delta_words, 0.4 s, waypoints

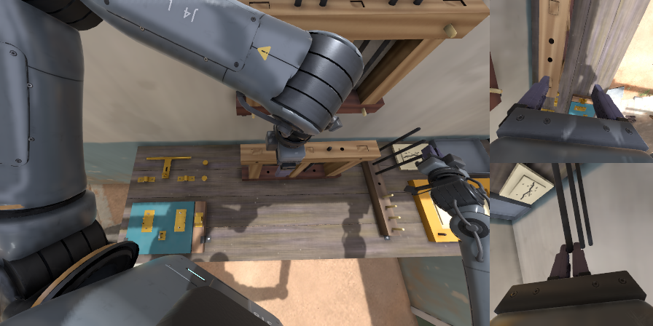R 622 517 228, 44 43 79, -87 -1 49, 11. L 92 420 169, 0 100 0, 4 0 -100, 81. Base. Camera 811, 0 94 34, 100 0 0

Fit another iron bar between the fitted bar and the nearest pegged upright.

R left 8 up 69 near 4 ccw 3 close 11 L right 0 B500500500
